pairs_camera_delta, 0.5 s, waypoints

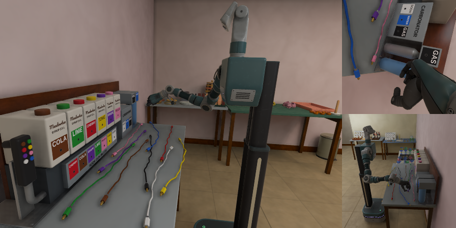R -173 -72 1565, -51 42 75, -74 24 -63, 16, tips 17 25 106, 17 69 108, 7 43 74, -10 40 66, -21 39 60. Base. Camera 1290, 3 -97 -23

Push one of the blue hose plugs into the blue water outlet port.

position x=-4 y=+97 z=+46 rotation rx=-10.6 ry=+11.0 rz=+2.9 grip=-1 thumb thumb_x=+0 thumb_y=+0 thumb_z=+0 index index_x=+0 index_y=+0 index_z=+0 middle middle_x=+0 middle_y=+1 middle_z=-1 ring ring_x=+0 ring_y=+0 ring_z=-1 little little_x=+0 little_y=+0 little_z=+0 | base forward=+0 left=+0 turn_left=+0.0
